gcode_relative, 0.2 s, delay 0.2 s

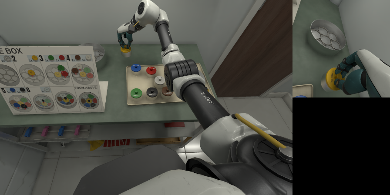R 705 -170 134, 4 5 -100, 75 66 6, 7, tips 15 35 125, 25 57 126, 6 57 125, -10 42 56, -22 41 51. Base. Camera 101 -31 591, 48 -22 -85, -37 -93 3

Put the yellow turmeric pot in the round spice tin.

G91 G1 X-0.3 Y-0.1 Z0.2 A0.0 B0.0 C0.0 S0.0
